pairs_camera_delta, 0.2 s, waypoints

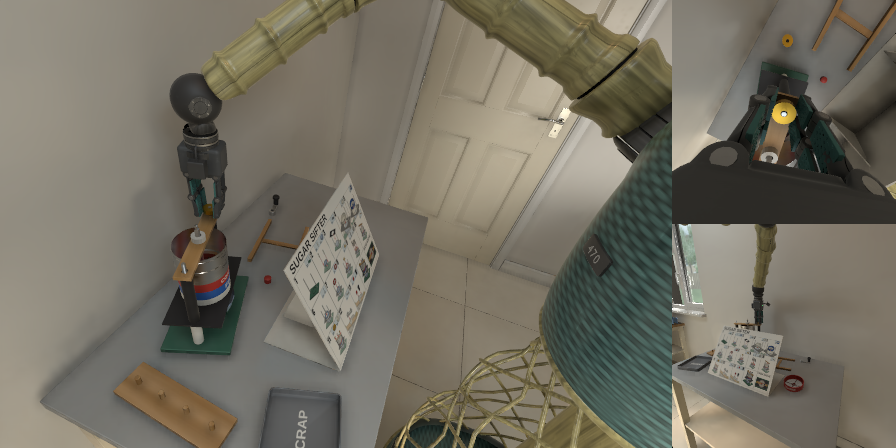R -281 -43 734, -14 78 61, 99 11 8, 27. Base. Camera 720, 14 -78 -61

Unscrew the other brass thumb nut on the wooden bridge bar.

position x=+0 y=+1 z=-2 rotation rx=+3.6 ry=-21.7 rz=-16.5 grip=-8 | base forward=+0 left=+0 turn_left=+0.0
